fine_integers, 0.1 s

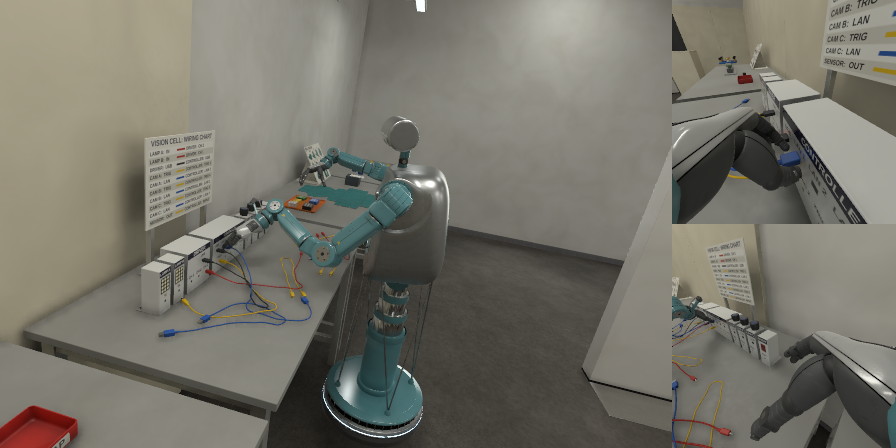R 517 -401 232, -23 63 -74, 94 35 0, 96, tips 15 -12 123, 21 106 124, 4 106 125. L 641 278 101, 64 3 -77, 0 -100 -4, 16, tips 15 -25 124, 16 -68 125, 7 -44 71. Base. Camera 22 1563 694, 16 -94 -31, -97 -22 14
51677,-40144,23243,-14230,-20395,-5443,9600,1510,-1207,12306,2117,10571,12422,407,10639,12530,64094,27783,10120,-29165,200,-10517,1647,1488,-2482,12382,1551,-6821,12525,652,-4437,7070,0,0,0

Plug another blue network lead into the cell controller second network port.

51650,-40161,23225,-14230,-20396,-5445,9600,1500,-1198,12309,2123,10560,12426,403,10630,12534,63018,27763,11520,-29162,202,-10520,1639,1509,-2485,12385,1546,-6810,12523,651,-4490,7217,1,0,0
